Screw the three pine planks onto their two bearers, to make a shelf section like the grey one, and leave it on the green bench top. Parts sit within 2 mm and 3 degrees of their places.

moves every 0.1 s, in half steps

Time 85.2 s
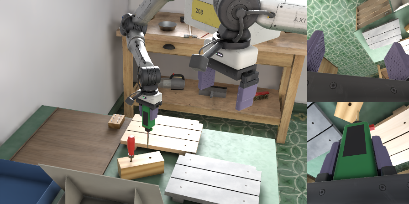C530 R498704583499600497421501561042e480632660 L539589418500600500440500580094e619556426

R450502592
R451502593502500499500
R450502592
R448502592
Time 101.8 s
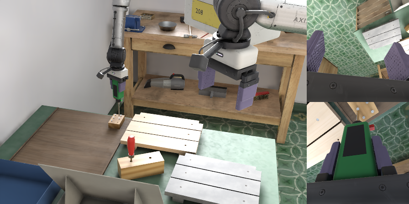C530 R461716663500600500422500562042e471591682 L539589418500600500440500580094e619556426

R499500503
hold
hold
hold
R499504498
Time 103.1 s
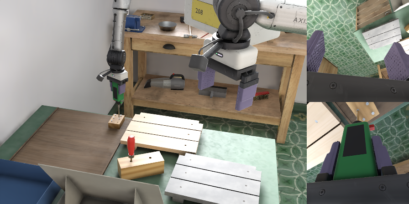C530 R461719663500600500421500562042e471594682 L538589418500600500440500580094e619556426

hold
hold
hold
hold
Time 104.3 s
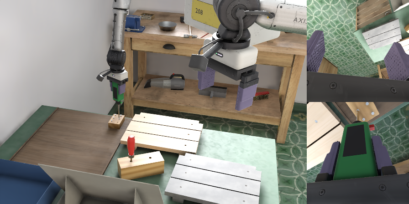C530 R460719663500600500421500562042e471594682 L538589419500600500440500580094e619556426

R502466499
R498450501
R502446499
R523456492
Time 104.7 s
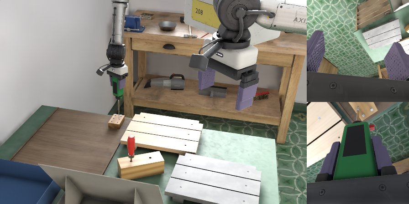C530 R461712663500600500422500562042e470585683 L539589418500600500440500580094e619556426

R547468483
R571484473
R586494467
R594498465
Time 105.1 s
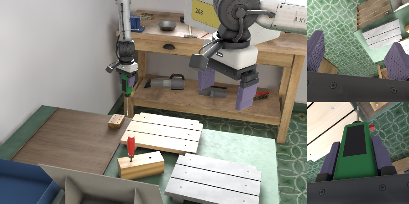C530 R475706658500600500421500562042e471583685 L539589418500600500440500580094e619556426

R595498462
R593500463
R593500463
R593498463
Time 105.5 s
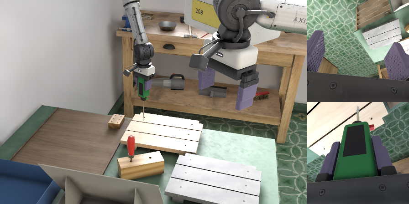C530 R495706650500600500421500562042e475589686 L539589418500600500440500580094e619556426

R593498463
R594500465e529548500
R594500465
R593498463
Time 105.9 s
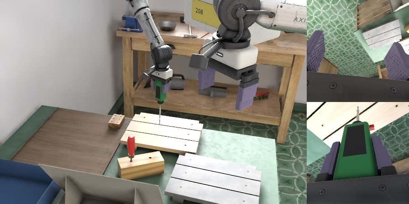C530 R513706643500600500422500562042e482600686 L539589418500600500440500580094e619556426

R594498465
R594498465
R591498464
R590498465
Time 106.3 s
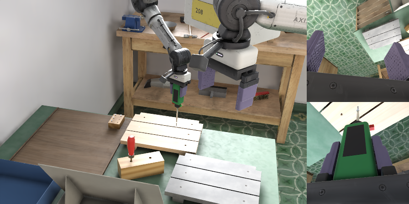C530 R535706634500600500422500562042e494612686 L539589418500600500440500580094e619556426

R582502468
R554512479
R523522492
R504518498
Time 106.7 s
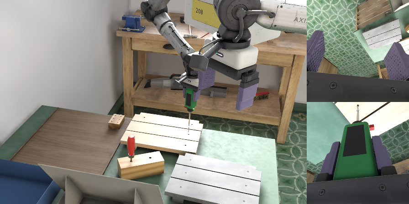C530 R548709630500600500422500562042e503620684 L539589418500600500440500580094e619556426

R502508499
hold
R498500501
hold
hold
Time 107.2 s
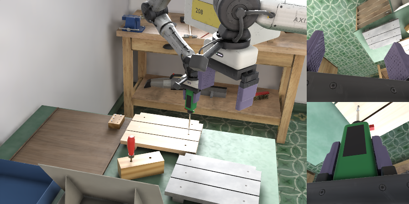C530 R548710629500600500422500562042e504621684 L539589418500600500440500580094e619556426

hold
R501500502
R502502504
R502504504
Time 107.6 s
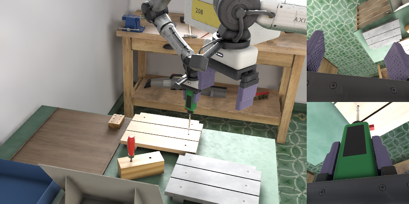C530 R548711630500600500422500562042e504621684 L539589418500600500440500580094e619556426

R501506502e496506495
R500506500
R500508500
R502508499
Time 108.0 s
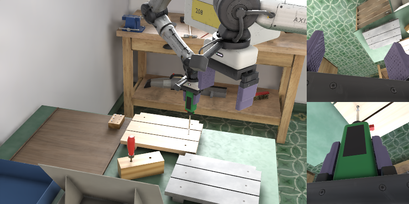C530 R548713630500600500422500562042e504622683 L539589418500600500440500580094e619556426

R500510500
R500510500
R500508500
R500506500
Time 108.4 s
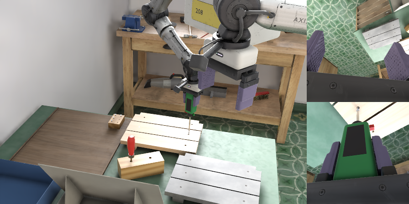C530 R548715630500600500422500562042e504624682 L539589418500600500440500580094e619556426

R500508500
R500508500
R500508500
R500508500
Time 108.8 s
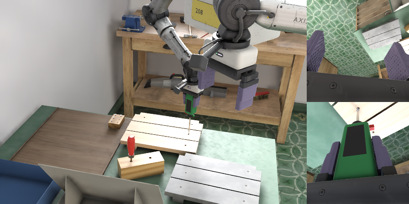C530 R548716630500600500422500562042e505624682 L538589419500600500440500580094e619556426

hold
hold
hold
hold
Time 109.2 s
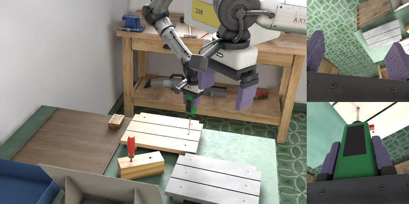C530 R548716630500600500421500562042e505624682 L538589419500600500440500580094e619556426

hold
hold
hold
R500506500
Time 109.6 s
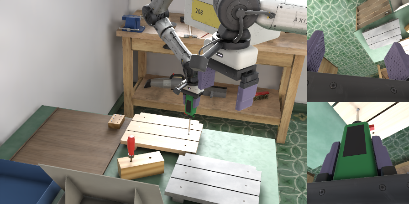C530 R548717630500600500421500562042e505625682 L539589418500600500440500580094e619556426

hold
R500500500
R500494500
R498490501
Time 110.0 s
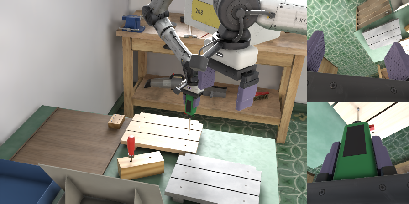C530 R548716630500600500422500562042e505624682 L539589418500600500440500580094e619556426

R496492500
R496500500
R497504499
R498504501
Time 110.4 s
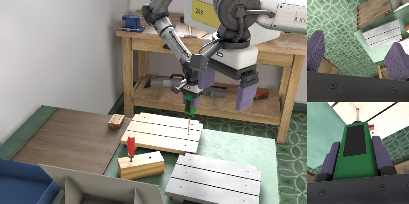C530 R548716630500600500422500562042e505624682 L538589418500600500440500580094e619556426

R500506500
hold
R500506500
hold
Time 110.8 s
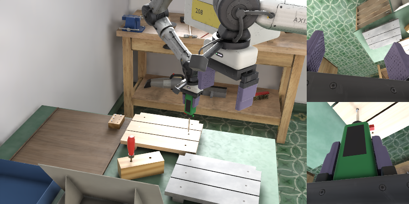C530 R548716630500600500422500562042e505624682 L538589419500600500440500580094e619556426

hold
hold
hold
hold
